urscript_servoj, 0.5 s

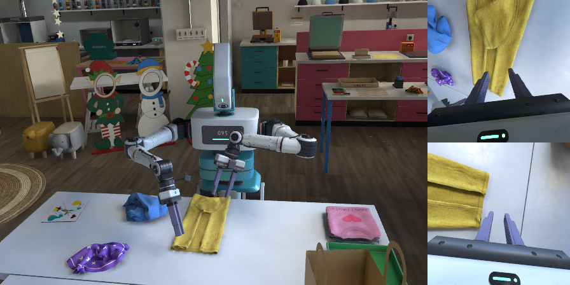R joints 89 30 -87 76 84 -63 -46, 653 -103 863, 40 30 -87, 91 -1 41, 29. L joints 94 30 -84 132 -106 83 125, 375 16 889, 36 -26 -89, -30 88 -38, 52. Torso joints 253. Base. Camera 1919 276 1725, -92 -17 -35, -16 99 -4
servoj([1.5571, 0.5310, -1.5151, 1.3301, 1.4623, -1.1022, -0.8106]) # right
rq_move(197) # right
servoj([1.6457, 0.5308, -1.4715, 2.3087, -1.8556, 1.4409, 2.1807]) # left
rq_move(152) # left
set_torso([0.253])
set_base([0.000, 0.000, 0.0000])

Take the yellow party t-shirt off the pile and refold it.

servoj([1.5632, 0.5479, -1.4838, 1.2592, 1.6846, -1.3124, -0.8959]) # right
servoj([1.6393, 0.5311, -1.4786, 2.3104, -1.8665, 1.4376, 2.1826]) # left
set_torso([0.256])
set_base([0.000, 0.000, -0.0002])
